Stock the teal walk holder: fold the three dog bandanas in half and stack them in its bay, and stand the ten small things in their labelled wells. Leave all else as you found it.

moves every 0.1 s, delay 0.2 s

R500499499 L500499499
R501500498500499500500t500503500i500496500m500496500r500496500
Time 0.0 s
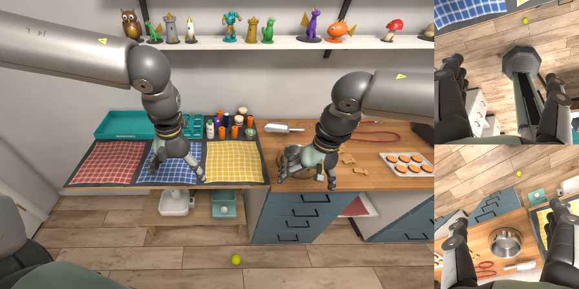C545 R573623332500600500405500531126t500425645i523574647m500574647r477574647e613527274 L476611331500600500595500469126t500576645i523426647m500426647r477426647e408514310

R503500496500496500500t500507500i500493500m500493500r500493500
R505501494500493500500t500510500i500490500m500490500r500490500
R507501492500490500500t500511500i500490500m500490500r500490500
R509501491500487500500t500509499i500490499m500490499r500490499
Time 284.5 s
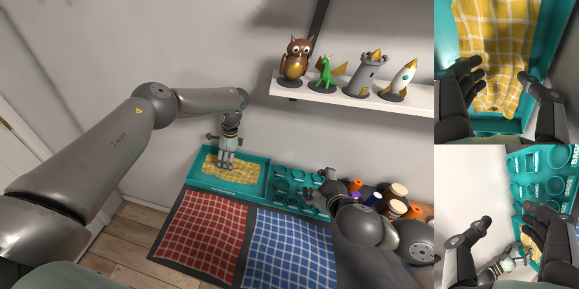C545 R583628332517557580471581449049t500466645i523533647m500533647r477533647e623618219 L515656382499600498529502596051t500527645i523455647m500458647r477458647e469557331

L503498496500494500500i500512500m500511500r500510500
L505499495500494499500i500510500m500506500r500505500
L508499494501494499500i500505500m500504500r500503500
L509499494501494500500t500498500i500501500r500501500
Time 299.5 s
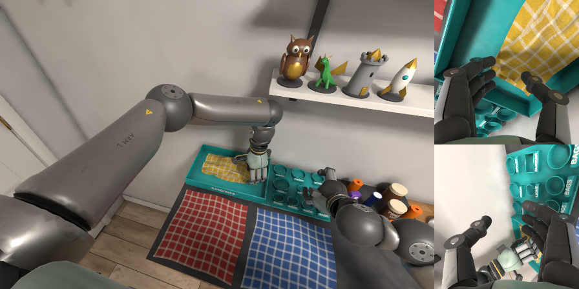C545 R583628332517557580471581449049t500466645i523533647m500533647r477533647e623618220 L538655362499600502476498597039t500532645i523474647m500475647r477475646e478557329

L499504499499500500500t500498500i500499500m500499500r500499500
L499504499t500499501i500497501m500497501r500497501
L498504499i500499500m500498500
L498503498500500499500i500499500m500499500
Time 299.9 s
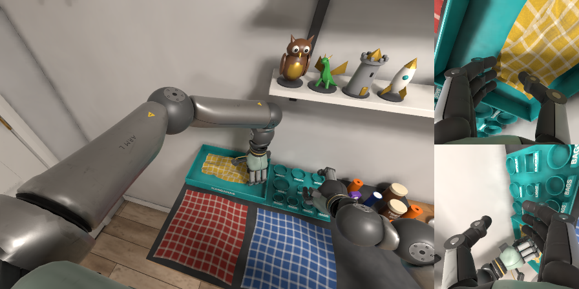C545 R583628332517557580471581449049t500466645i523533647m500533647r477533647e623618219 L539658362499600501476499597035t500528645i523476646m500476646r477476646e478559329

L498502499
L499501499
L499500499
hold
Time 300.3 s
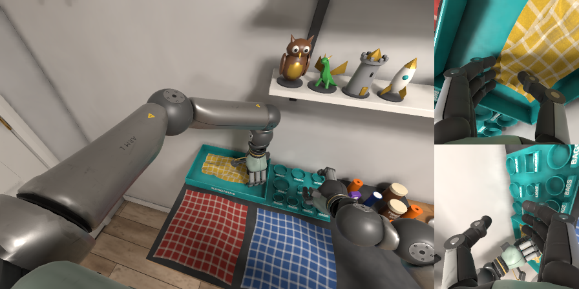C545 R583628332517557580471581449049t500466645i523533647m500533647r477533647e623618220 L538659362500600501475499597035t500527645i523475647m500475647r477475647e478560329

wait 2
L499501499
L499502499
L499503499
hold
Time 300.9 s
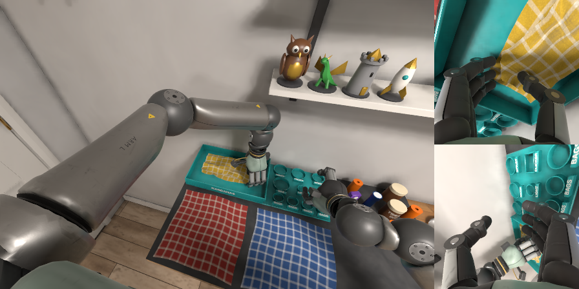C545 R583628332517557580471581449049t500466645i523533647m500533647r477533647e623618220 L538660362500600501476499597034t500527645i523475647m500475646r477475647e478560329

Lr500499500
Lm500499501
hold
hold
Lm500498501
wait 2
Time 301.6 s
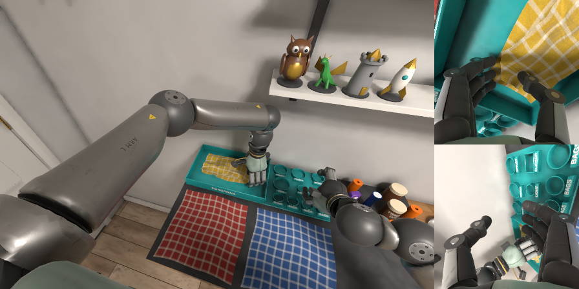C545 R584628332517557580471581449049t500466645i523533647m500533647r477533647e623618220 L539660362500600501476499597034t500527645i523475646m500475646r477475647e478560329

L498502499499500500500r500499500
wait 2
Lt500499500m500499501r500501500
Lt500496500i500504500m500503500r500504500
Lt500492500i500507500m500507500r500508500
Lt500490500i500510500m500510500r500510500
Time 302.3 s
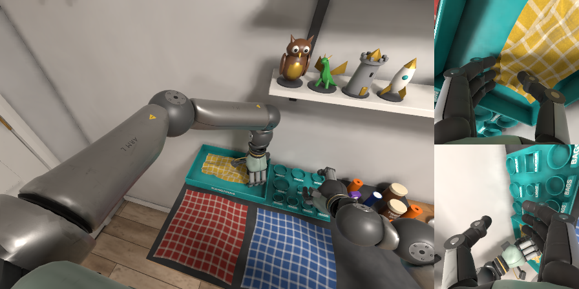C545 R584628332517557580471581449049t500466645i523533647m500533647r477533647e623618220 L538660362500600500476500597034t500527645i523475646m500475646r477474647e478560329

L498503499t500495499i500502500m500502500r500502500
Lt500489497i500505499m500505499r500505499
Lt500484494i500508497m500508498r500508497
L498502499
